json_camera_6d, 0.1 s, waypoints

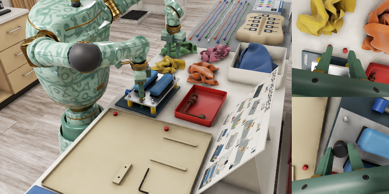R -18 -20 1158, 6 81 58, -7 -57 82, 31. L 135 -212 1354, 5 81 58, 87 25 -43, 34. Base. Camera 737, -6 -82 -57
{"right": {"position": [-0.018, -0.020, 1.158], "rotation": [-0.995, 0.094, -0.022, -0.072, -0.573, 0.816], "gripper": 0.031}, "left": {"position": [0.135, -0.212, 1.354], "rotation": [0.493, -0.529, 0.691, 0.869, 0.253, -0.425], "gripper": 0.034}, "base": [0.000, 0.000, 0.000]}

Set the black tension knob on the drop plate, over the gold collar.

{"right": {"position": [-0.017, -0.013, 1.163], "rotation": [-0.996, 0.090, -0.024, -0.071, -0.563, 0.823], "gripper": 0.000}, "left": {"position": [0.135, -0.212, 1.355], "rotation": [0.490, -0.534, 0.689, 0.870, 0.252, -0.423], "gripper": 0.034}, "base": [0.000, 0.000, 0.000]}
